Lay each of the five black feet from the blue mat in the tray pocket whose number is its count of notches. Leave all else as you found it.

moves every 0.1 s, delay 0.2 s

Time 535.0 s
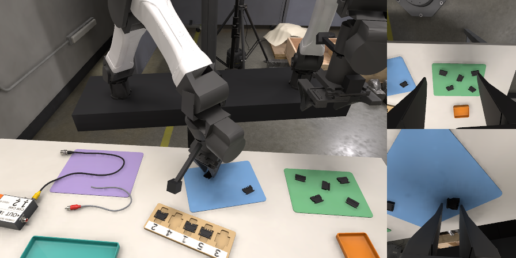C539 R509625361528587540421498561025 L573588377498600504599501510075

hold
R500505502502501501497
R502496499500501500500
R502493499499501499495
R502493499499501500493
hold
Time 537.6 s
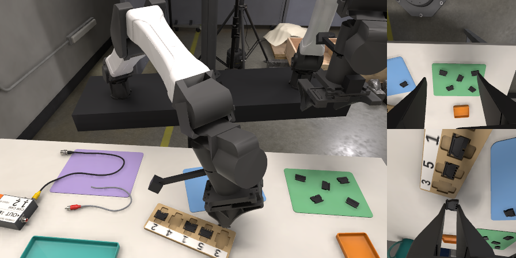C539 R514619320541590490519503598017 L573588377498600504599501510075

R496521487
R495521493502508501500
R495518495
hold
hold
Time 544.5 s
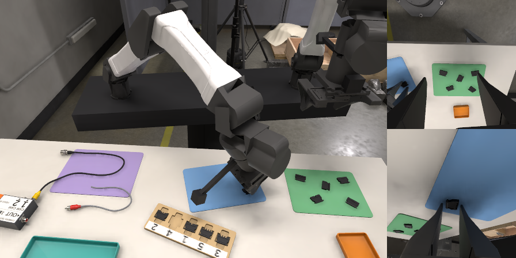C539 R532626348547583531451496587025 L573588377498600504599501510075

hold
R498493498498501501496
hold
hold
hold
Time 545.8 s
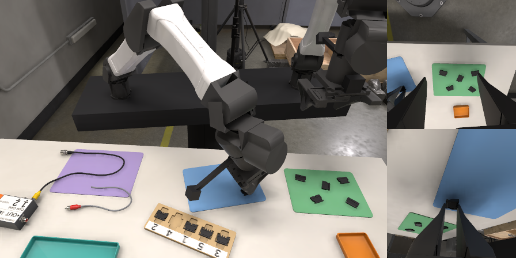C539 R529623344551583522462499592017 L573588377498600504599501510075

R432480452491547499500
R436483461493544498500
R443487470494539498500
R450490477495533498500
R459494485496526499500
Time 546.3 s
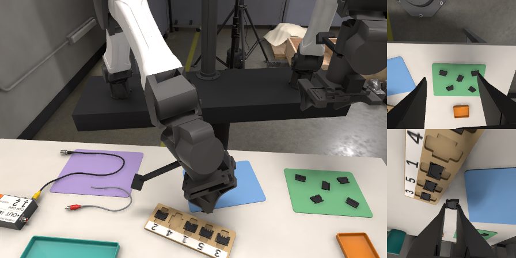C539 R505619329552585491510504599017 L573588377498600504599501510075

R468498492498519499500
R476511499501513501500
R483522505504508502500
R488522505504505502500
hold
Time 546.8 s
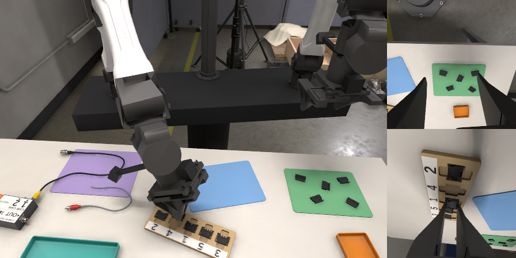C539 R492622327548585479535503594017 L573588377498600504599501510075

R493516502503503502500
hold
hold
hold
R495513499500501503500
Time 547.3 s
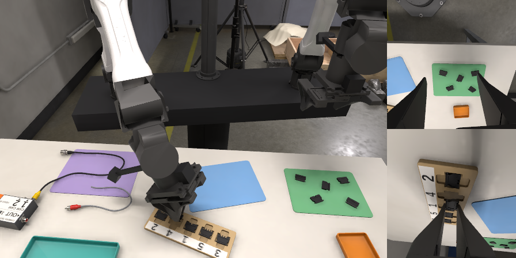C539 R491624327547586480536502593017 L573588377498600504599501510075

R496513497499499503500
R496513496498499503500
hold
R496512498499499503500
hold
R496512500
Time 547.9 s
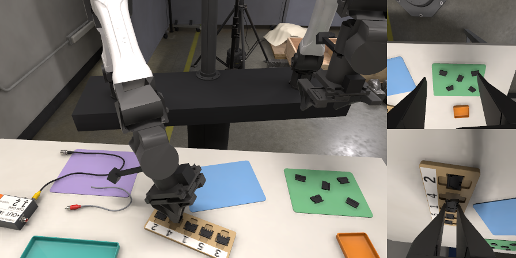C539 R491624327547586478536504593017 L573588377498600504599501510075

hold
R497512501501499502500
R499515503502498501500
R501519506504497501500
R500522508505497501500
R499524509505497501500
R499520507
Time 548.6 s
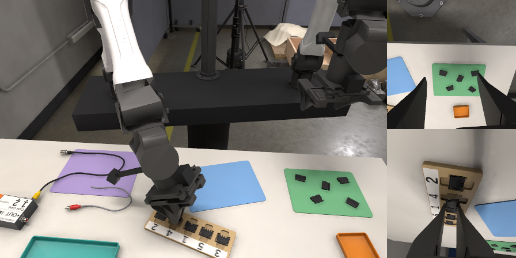C539 R491625327546586479535504594017 L573588377498600504599501510075

hold
hold
R502504503501498499500
R504493499498498498508
R504490499
R503490500
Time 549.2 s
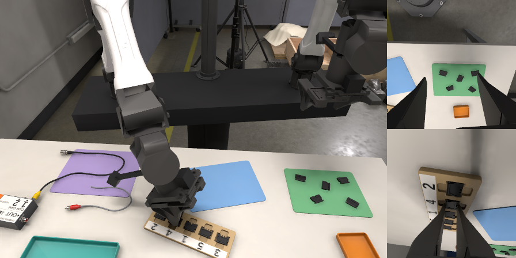C539 R490627327546587480534503594019 L573588377498600504599501510075

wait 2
R504491499498499499500
R504492499498499499513
hold
R503494499
hold
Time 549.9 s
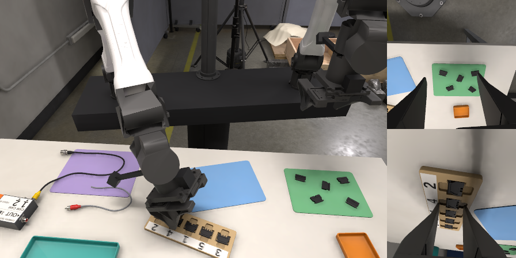C539 R491626326547586479534505594038 L573588377498600504599501510075

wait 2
R503496500499500500500
R504504501502501501500
R506512502504502503500
R510514501505502503500
R515514498505503504500
R521513496505503504500
R524513495
R528513493506503504500
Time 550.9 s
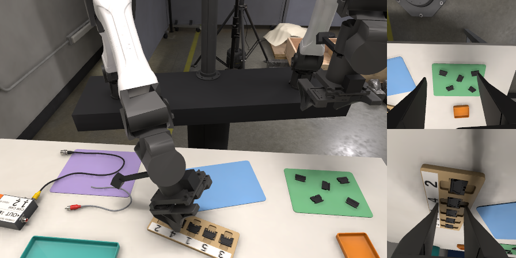C539 R494626325546586479535504594038 L573588377498600504599501510075

R530514491506503504500
R530514490
R530514491505504504500
R528515493
R527515494
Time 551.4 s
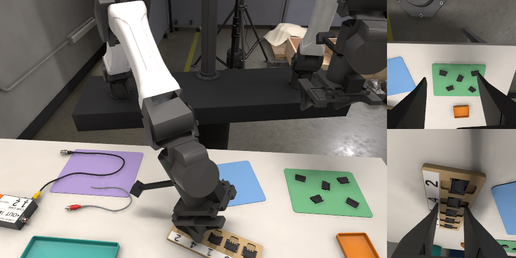C539 R505626319545587479536504593038 L573588377498600504599501510075

R523515495
R519515497504502503500
R514515499
R511515500
R510515501
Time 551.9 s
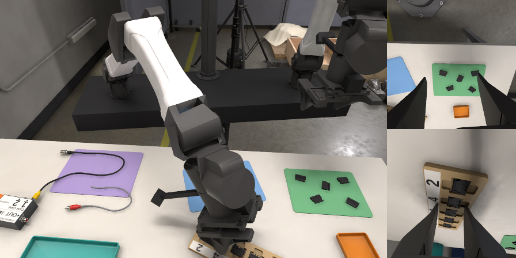C539 R516626313545587478537504593038 L573588377498600504599501510075

R509514501503501503500
R508514503
R506514504503501503500
R505515504
R503515504503501503487
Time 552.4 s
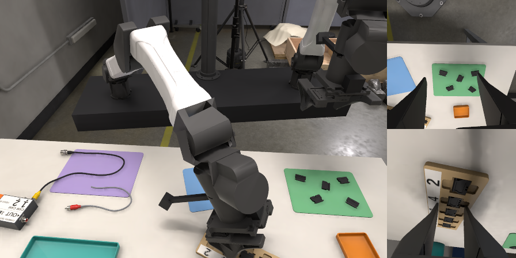C539 R519626311545587478537504593038 L573588377498600504599501510075

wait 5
R503488500498501500500
R505467496495502498500
R501468499496502500500
R497472505497503503500
R491470511497504507500
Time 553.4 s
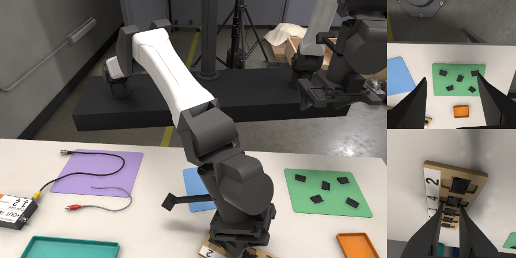C539 R520626310544587478538505593025 L573588377498600504599501510075

R487468518498505512540
R483466526498505516540
R481461529498505518540
R478459532497505520524
R475457534497505522500
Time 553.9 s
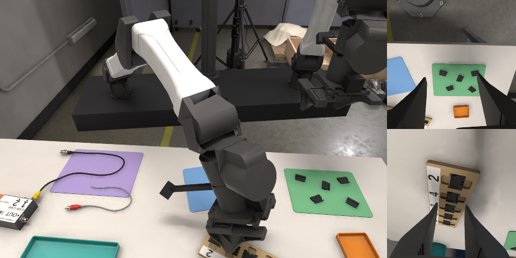C539 R517621313538589475540509591051 L573588377498600504599501510075

R471458536496505524500
R469460538496505525500
R470464538497504523500
R473471535498503521500
R478489527500502517500
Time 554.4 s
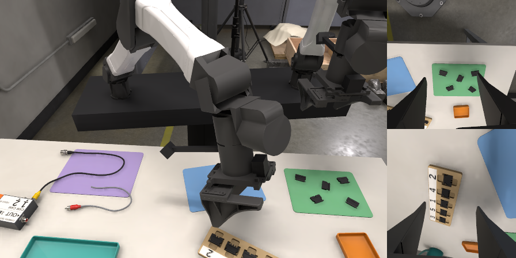C539 R511610325515595471539522590075 L573588377498600504599501510075

R482507519503502514500
R486514512
R490513508503502507500
hold
hold
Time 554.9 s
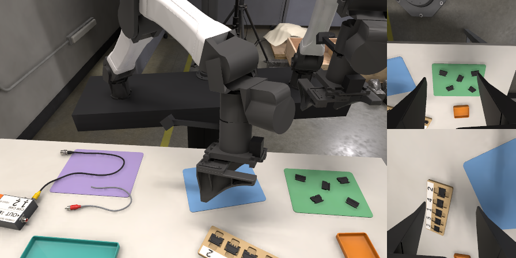C539 R507607332500596471535527590075 L573588377498600504599501510075

R494511506
hold
hold
hold
hold
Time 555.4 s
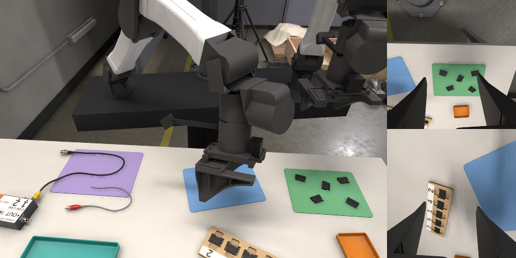C539 R506608332499596471536527589075 L573588377498600504599501510075

hold
hold
hold
hold
hold
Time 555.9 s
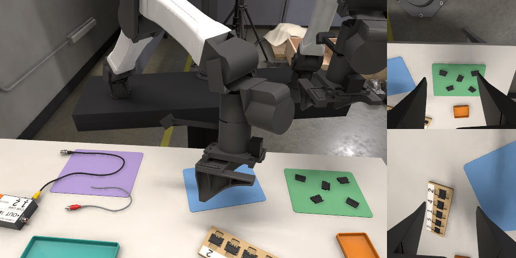C539 R506608332499596471536527589075 L573588377498600504599501510075

done
